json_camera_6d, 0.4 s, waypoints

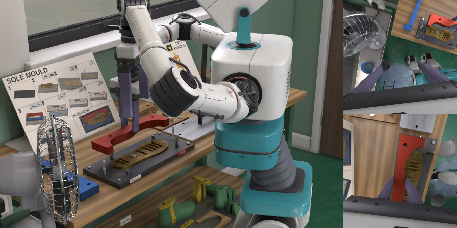R -143 44 1949, 2 92 39, 77 24 -59, 41. L -91 -29 1470, 1 93 38, 26 -37 89, 128. Base. Camera 887, -1 -93 -38
{"right": {"position": [-0.143, 0.044, 1.949], "rotation": [0.639, -0.308, 0.705, 0.769, 0.236, -0.594], "gripper": 0.041}, "left": {"position": [-0.091, -0.029, 1.470], "rotation": [-0.965, -0.088, 0.246, 0.261, -0.368, 0.892], "gripper": 0.128}, "base": [0.000, 0.000, 0.000]}

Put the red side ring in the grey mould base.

{"right": {"position": [-0.142, 0.052, 1.952], "rotation": [0.639, -0.297, 0.709, 0.769, 0.235, -0.595], "gripper": 0.031}, "left": {"position": [-0.091, -0.029, 1.470], "rotation": [-0.965, -0.089, 0.246, 0.261, -0.368, 0.892], "gripper": 0.128}, "base": [0.000, 0.000, 0.000]}
